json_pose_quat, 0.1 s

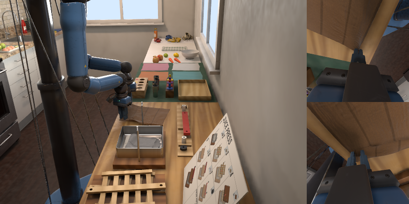R 242 -4 15, 2 -2 -100, 77 -64 3, 17. L 292 174 30, 6 -1 -100, -98 18 -6, 2. Base. Camera 232 -1426 709, 12 91 -40, 99 -14 -3
{"right": {"position": [0.242, -0.004, 0.015], "rotation": [0.012, 0.906, 0.423, 0.005], "gripper": 0.017}, "left": {"position": [0.292, 0.174, 0.030], "rotation": [0.019, -0.641, 0.767, -0.022], "gripper": 0.002}, "base": [0.000, 0.000, 0.000]}

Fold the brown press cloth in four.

{"right": {"position": [0.244, -0.006, 0.015], "rotation": [0.013, 0.906, 0.423, 0.005], "gripper": 0.013}, "left": {"rotation": [0.018, -0.642, 0.767, -0.021], "gripper": 0.000}}
